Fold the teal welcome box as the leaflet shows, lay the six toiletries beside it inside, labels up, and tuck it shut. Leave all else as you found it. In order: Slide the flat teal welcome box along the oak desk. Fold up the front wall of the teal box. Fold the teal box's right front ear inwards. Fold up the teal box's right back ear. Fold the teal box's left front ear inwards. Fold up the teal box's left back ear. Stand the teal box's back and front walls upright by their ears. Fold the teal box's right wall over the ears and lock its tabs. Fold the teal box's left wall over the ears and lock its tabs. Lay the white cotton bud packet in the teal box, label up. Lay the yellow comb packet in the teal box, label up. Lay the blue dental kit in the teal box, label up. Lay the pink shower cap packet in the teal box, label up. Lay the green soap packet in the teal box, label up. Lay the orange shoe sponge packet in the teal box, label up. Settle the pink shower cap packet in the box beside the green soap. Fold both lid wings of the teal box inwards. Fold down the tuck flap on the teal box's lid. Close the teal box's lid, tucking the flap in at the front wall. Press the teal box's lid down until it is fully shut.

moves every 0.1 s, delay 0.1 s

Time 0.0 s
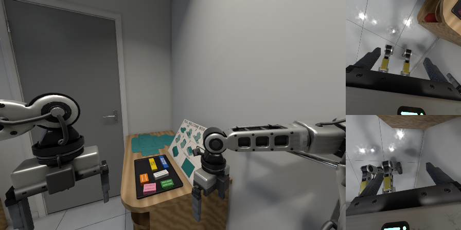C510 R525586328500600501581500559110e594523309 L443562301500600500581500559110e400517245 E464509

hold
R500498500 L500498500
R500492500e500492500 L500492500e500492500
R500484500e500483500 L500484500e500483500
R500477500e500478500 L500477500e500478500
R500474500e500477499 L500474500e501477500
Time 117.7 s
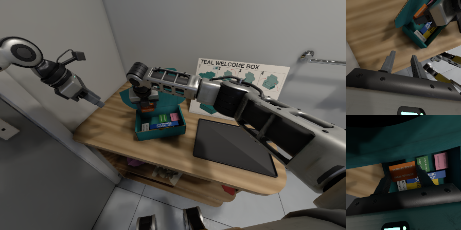C546 R464597356493594533598500520061e535548312 L425573337532590528566500425040e376518257 E492546

R500540504
R499544504
R499537503
R500530501
R500524500
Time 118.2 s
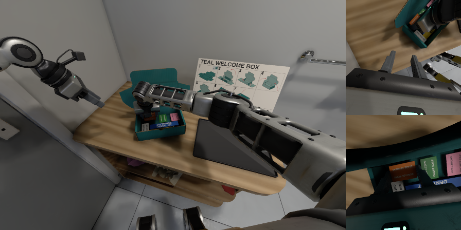C546 R464617358493594533598500520061e532558308 L425573337532591528566500425040e376518257 E492546

R500513500
R500504500500500500510
R501501500500500500506
hold
hold
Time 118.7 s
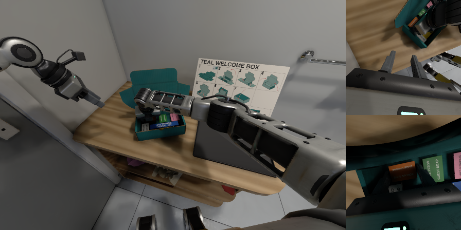C546 R464621358493594533598500520067e532559307 L425573337532591528566500425040e375518257 E492546

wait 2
R501485500e503490505
R506473501500500499500
R525479504499500498500
R546492506499500497484
R556498508499500496500
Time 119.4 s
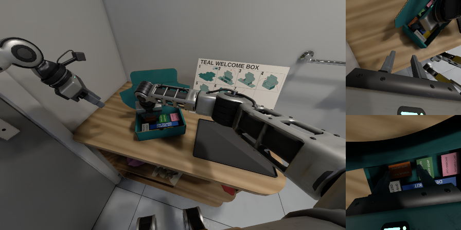C546 R472613359495594533598498520065e543556311 L425574337532590528566500425040e376518257 E492546

R554501507498500496484
R538508505498500497500e527500500
R522515503499500498495e513502499
R509513502
R503509500
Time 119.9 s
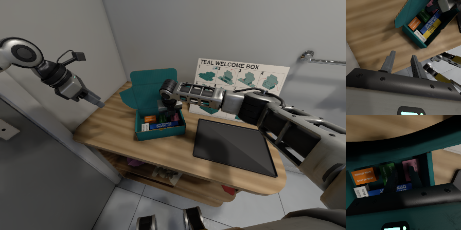C546 R493617362500595531598493520030e556557311 L425574337532590528566500425040e375518257 E492546

R500506500
R500504500
hold
hold
R499503500
R498503500500500500496
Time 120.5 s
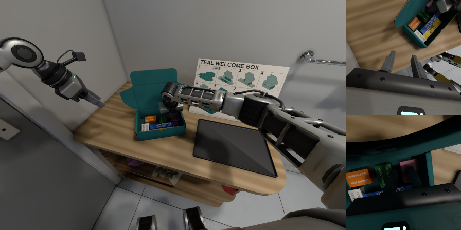C546 R493618362500595531598493520030e556557311 L425574337532590528566500425040e375518257 E492546

R497503499
R496503499500500500494
R496503499
R497503499500500501495
hold
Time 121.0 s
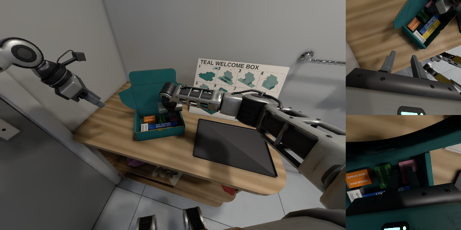C546 R492618362501595532598492519019e555557311 L425574337532590528566500425040e375518257 E492546

hold
hold
L505513506498487496490
L510527511497475492479e503504507
L512532512496471490500e505504510
L512530512496471490490e506505512
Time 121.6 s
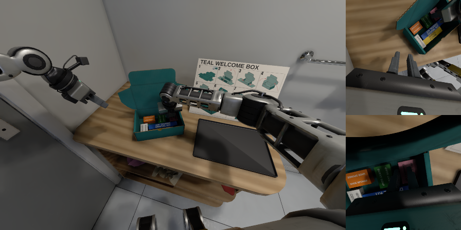C546 R492618362501595532598493519019e555558311 L428581340531589533582492444019e377519260 E492546

L511531512497471490500e506506512
L511532512497471490491e508506514
L512534512497472490500
L514535511497475491500
L515535508498484494500
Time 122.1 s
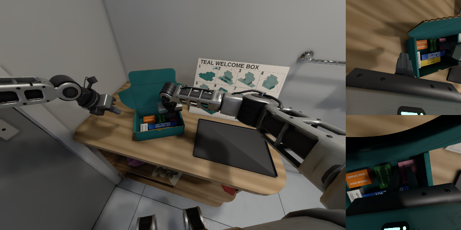C546 R492618362501595532598493519019e555557311 L434599347527586544596473494000e382524270 E492546

L516533505500493498500
L516530504500497499500
L515524504e513511514
L512514503e509506510
R498503499 L508506501e506502506
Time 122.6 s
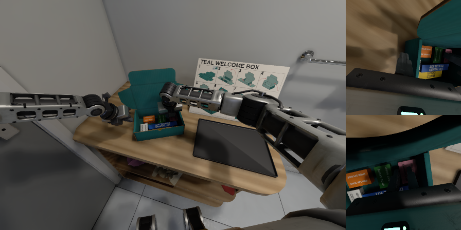C546 R492618362501595532598493519019e555557311 L443615350526585546595469505000e389531278 E492546

R497503499 L503502501
R495503498
R494503498
R493503498 L500500500
R493503498
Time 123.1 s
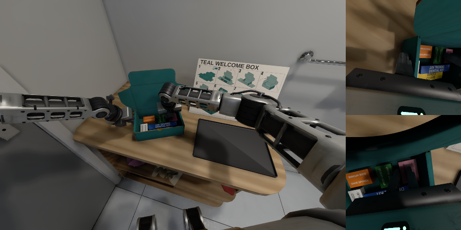C546 R491618362501595532598493519019e553558311 L444616350525585546595469505000e390531278 E492546

R494503498
R496503499
hold
hold
R499499499
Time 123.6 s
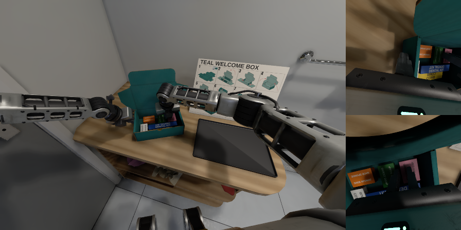C546 R489618362501595532598493519019e552558311 L444616350525585546595469505000e390531278 E492546

R500493499 L498498500
R501477498 L488487498500501501500
R502461496500499500503 L478475495501504502510
R506454494501492502500 L476465491502512504500
R511456493501484504504e532481502 L479461489502521507520
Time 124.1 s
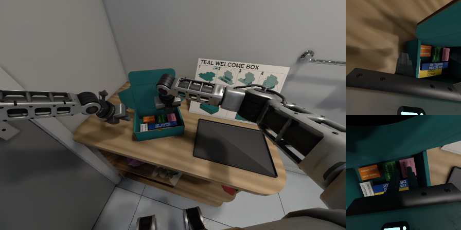C546 R490603359497595532597494525021e558552312 L437606347526585545596472496010e384526271 E492546

R517466496502477506500e541485497 L482459489503527509500
R519477500503471507504 L483460489503530510510
R520483502503468508500 L484460489503531511500
R521485501503468508503 L485461491503531511508
R521486500503469508500 L489464497503531509500
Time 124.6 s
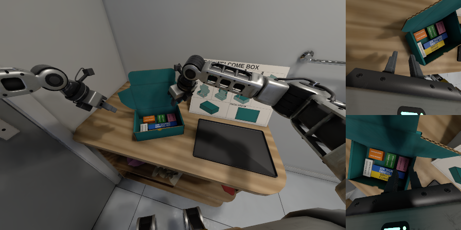C546 R501590359468591528571503571030e580548308 L427583341532589534583492444038e377520260 E492546

R521486500503469509503 L495469505502531507500e506492507
R522485500504468509500 L503477517502532506500e516494523
R522486500504468508504 L510483528502532504500e526498536
R520487500503471507500 L514489533501529502500
R518488499503474507500 L516493534500526500503
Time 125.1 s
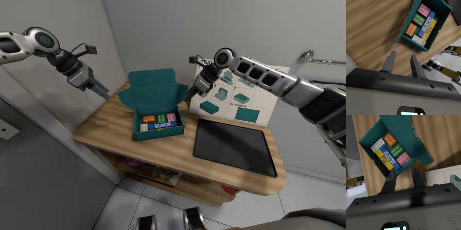C546 R512582359444583507519505598037e591548302 L429571352539591516538500408038e387518274 E492546

R517489504503475506503 L514496527500520500500
R517489516503474506500 L507498513501510500500
R510489524503477506500
R500494528502488503500
R495499532
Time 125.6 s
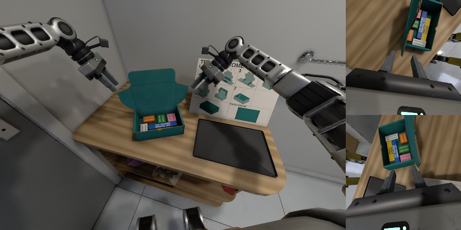C546 R519576370437576487479500598040e579545309 L433570359542591508520500402041e397520283 E492546

R494501531500500499500 L500500501
R496501518
R498500506
hold
hold
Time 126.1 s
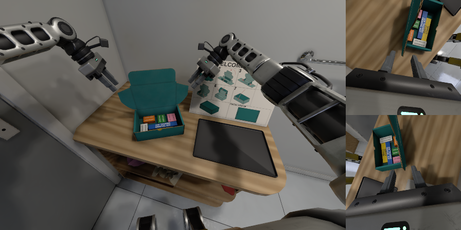C546 R517576376437576486479500598040e567541313 L433570359541591509520500402041e397520283 E492546

R494508499500500500495 L504509501500500500494
R488516498500500500490 L508518501500500500489
R485518498 L510522502
R487516497 L509519502
R492510498 L505511501
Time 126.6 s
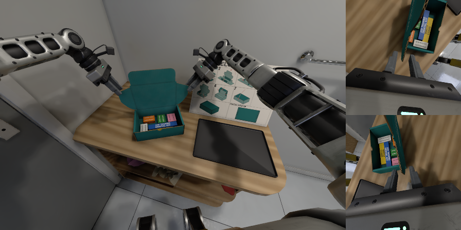C546 R512583375437577486479500598030e565545313 L437578360541591509520500402030e398524285 E492546

R497503499500500500470 L501504500500500500470
L500500500
hold
hold
R501500500500501500500 L500500500500498500500
R501500497500509500500e524505493 L501500497500491500500e491492493
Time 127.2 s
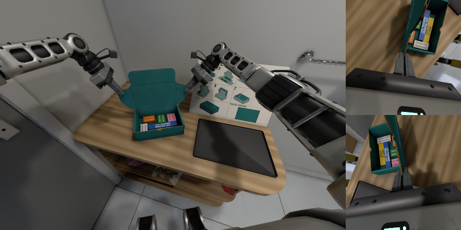C546 R511584375437577488482500598002e566545313 L438579359541591509523500403002e398525285 E492546

R501500493501518499500 L502500493501482500500
R501501489500522500500 L504500491501478500500
R500501489500523500500 L504500491500476500500
R498501489500523500500 L505500492500475500500
R498501489500524500500 L505500492501475500500e493484489
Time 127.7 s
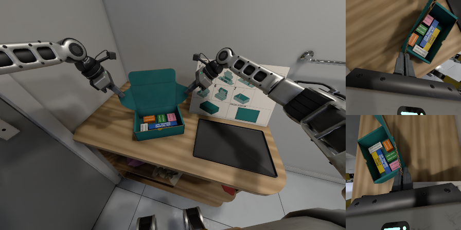C546 R511584370437576514520498598002e587550303 L439579355534590526558501419002e390519277 E492546

R497501489500524500500 L506500492501475500500e498482493
R496502489500524500500 L507500493501475499500e501482495
R495502489500524500500 L507500493501475499500
R494502489501524500500 L508501494502475499500
R494503490501524501500 L509501494502475499500e509489504
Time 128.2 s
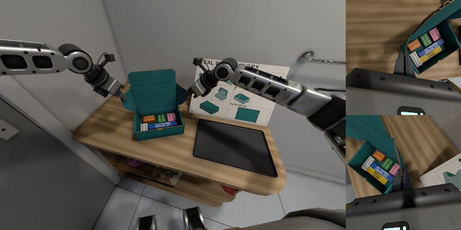C546 R508584363451574546566497575002e595550298 L443579351516589543591503459002e391508274 E492546

R493503491501523501500 L510501495502475499500e509494506
R492503492501523502500 L510501495502475499500
R492503492501524502500 L510501496502475498500
R491503493502524502500 L510502496503475498500
R491504494502523503500 L510503497504476498500
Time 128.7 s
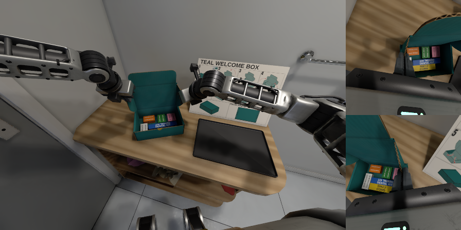C546 R504585359471570565591498542002e588556301 L448580349497586551600502502002e398505279 E492546

R491505494504522504500e475513509 L509505495507479498500
R492506492507521504500 L508507491511483499500
R496510491512514505500 L506511487515490501500
R500513489518505505500 L504514485519497503500
R503516488521501504500 L503517484520500504500e502527511
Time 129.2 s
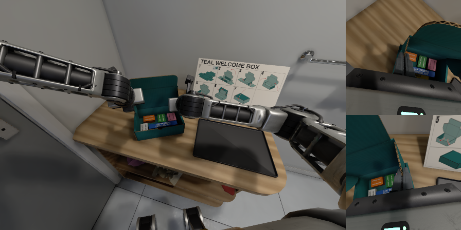C546 R502589354487551585599503514002e581566300 L452584344482570569596498527002e404507284 E492546

R503517488521501504500 L503518485520500504500e502537513
R503518490522499503500 L502519487520501504500e504545512
R504519492523497502500 L501519488519502505500e502550508
R504515494518496500500e503509490 L500515491514504506500e497541502
R504509497510495497500e508501494 L498509494507506507500e492525496
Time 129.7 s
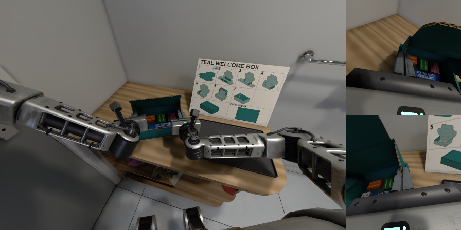C546 R504597349481513597598502519002e584575291 L453593337480539590598498522002e405530289 E492546

R502505499504495496500 L498504498502504505500e492510496
L499501499e496503498
hold
hold
L500500501500500500512
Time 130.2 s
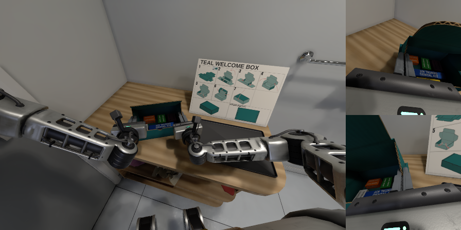C546 R504599349477510597597498523002e586575290 L453594336482536592598502518002e403534288 E492546

hold
hold
L500500500499500500500
L500500499
L501497490e496506497
